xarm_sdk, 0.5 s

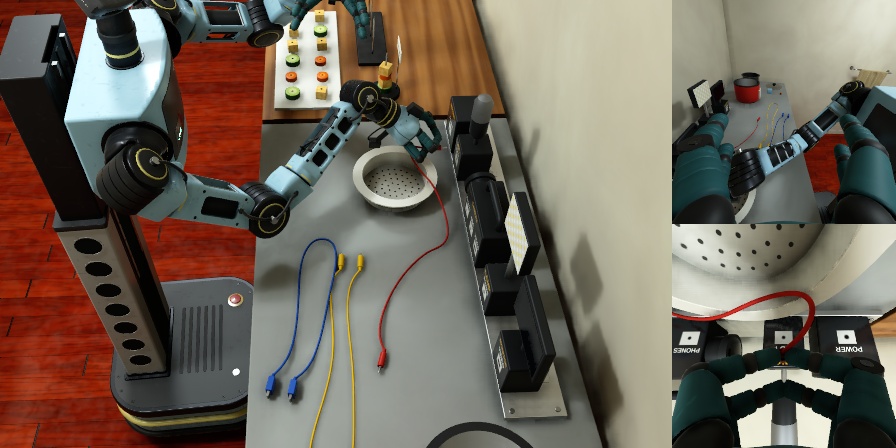R 656 4 955, 77 -5 -64, 7 100 0, 2, tips 19 -10 109, 19 8 109, -19 5 109, -19 -5 109. L 431 67 1239, -18 -96 -22, -98 16 11, 112, tips 19 66 131, 19 -66 131, -19 -66 131, -19 66 131. Base. Camera 332 -1041 1981, 6 63 -77, 99 -10 0
right.set_servo_cartesian([656.2, 4.4, 954.8, -179.9, 50.5, 176.2])
right.set_gripper_position(15)
right.move_thumb(18.6, -9.9, 108.7)
right.move_index(18.6, 8.2, 109.0)
right.move_middle(-18.6, 5.0, 109.2)
right.move_ring(-18.6, -5.0, 109.2)
left.set_servo_cartesian([431.3, 67.4, 1238.9, 153.4, -76.0, -73.2])
left.set_gripper_position(850)
left.move_thumb(18.6, 66.1, 131.0)
left.move_index(18.6, -66.2, 131.0)
left.move_middle(-18.6, -66.2, 131.0)
left.move_ring(-18.6, 66.2, 131.0)
base.move(0.0, 0.0, 0.0)

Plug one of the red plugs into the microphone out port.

right.set_servo_cartesian([675.0, 2.9, 917.9, -179.9, 50.5, 176.2])
right.set_gripper_position(0)
right.move_thumb(18.5, -2.4, 103.1)
right.move_index(18.6, -2.8, 100.9)
right.move_middle(-18.6, -5.4, 100.9)
right.move_ring(-18.6, 5.4, 100.9)
left.set_servo_cartesian([431.3, 67.5, 1238.9, 153.5, -75.9, -73.3])
